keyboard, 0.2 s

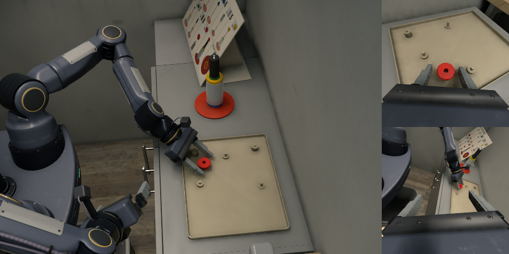R -185 803 486, 7 57 82, 87 -43 23, 110. L -6 1051 760, 70 63 -32, -42 0 -91, 62. Base. Camera 1074, -3 76 65, 100 4 0

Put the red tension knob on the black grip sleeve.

L> x35
